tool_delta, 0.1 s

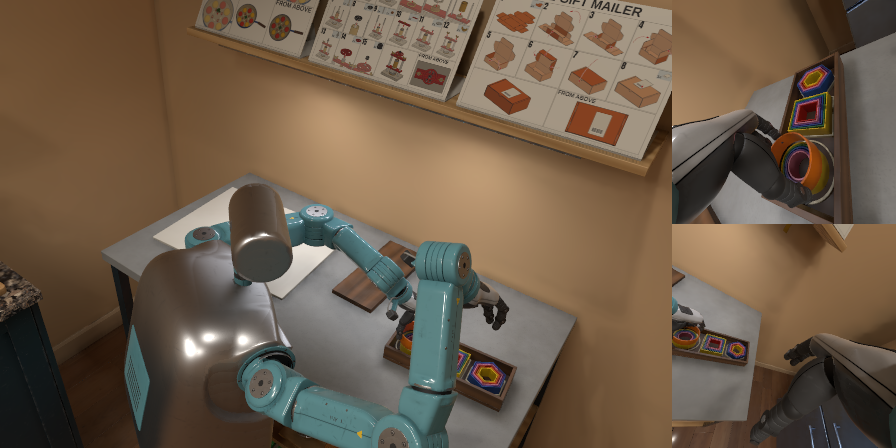R 282 720 741, 0 100 0, 89 0 45, 96, tips 15 -12 123, 21 106 124, 4 106 125. L 270 1040 1047, -1 100 1, -98 -1 -20, 52, tips 16 -1 125, 16 -91 126, 6 -45 63. Base. Camera 1110, 3 56 83, 100 -6 0

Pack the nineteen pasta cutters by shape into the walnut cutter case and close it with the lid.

R500500500 L500500510500499500485t500490500i500509500m500500500 B500500500
